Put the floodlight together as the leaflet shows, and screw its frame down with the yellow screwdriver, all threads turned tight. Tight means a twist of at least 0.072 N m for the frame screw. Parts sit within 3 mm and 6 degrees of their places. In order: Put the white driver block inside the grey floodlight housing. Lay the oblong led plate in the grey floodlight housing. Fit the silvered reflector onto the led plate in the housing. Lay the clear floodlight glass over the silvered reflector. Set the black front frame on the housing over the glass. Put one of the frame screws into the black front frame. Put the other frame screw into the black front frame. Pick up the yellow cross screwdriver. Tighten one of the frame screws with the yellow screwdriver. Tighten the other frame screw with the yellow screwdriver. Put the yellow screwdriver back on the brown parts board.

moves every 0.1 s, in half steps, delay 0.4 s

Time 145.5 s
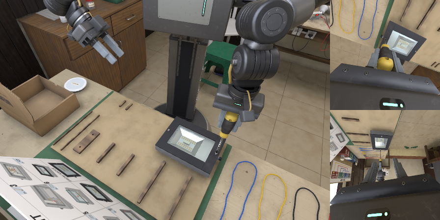C548 R467588385566569472525514596044e378549449 L548613338500600500411500546032e600519365

L501508498500620500500e503506497
L501508498500620500500e503504499
L501508498500620500500e502502501
L501508498500620500500e499498502
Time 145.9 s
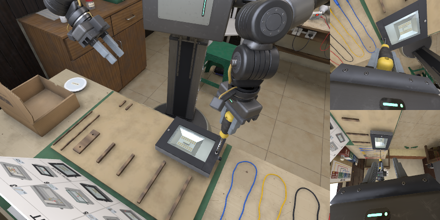C548 R467588385566569472525514596044e378549449 L548613338500600500471500596032e599519365

L500508500500620500500
L500508500500614500500
L501508498500576500500
L501508498502536501500
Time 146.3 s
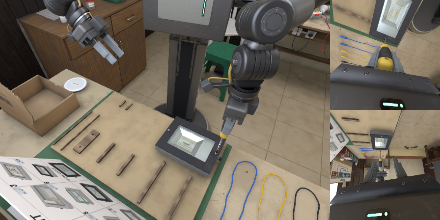C548 R467588385566569472525514596044e378549449 L548613338500600500548500587032e599519365

hold
hold
hold
L500498500500492500500
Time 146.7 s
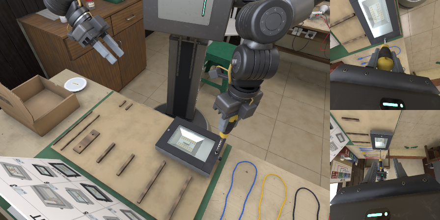C548 R467588385566569472525514596044e378549449 L548613338500600500590500543032e598517365

L500490500500476500500
L500488500500440500500
L502492501500404500500
L501498503500382500500
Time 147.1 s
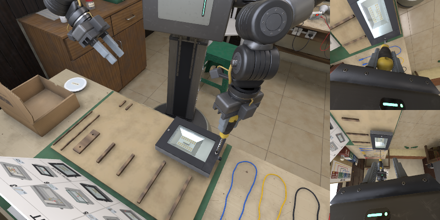C548 R467588385566569472525514596044e378549449 L548613338500600500591500542032e598517365

L500500500499378502500e511516493
L500500500500378500500
L500498500500378500500
L502500501500378500500
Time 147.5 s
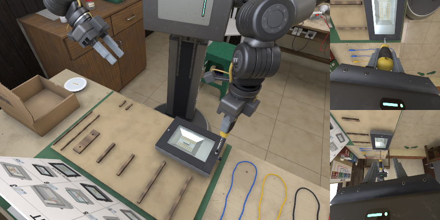C548 R467588385566569473525514596044e378549449 L549611338500600500562500579032e599518365

L500500500500380500500
L500500500500378500500e500500500
L499500502500378500500
L499498502500378500500e499496502
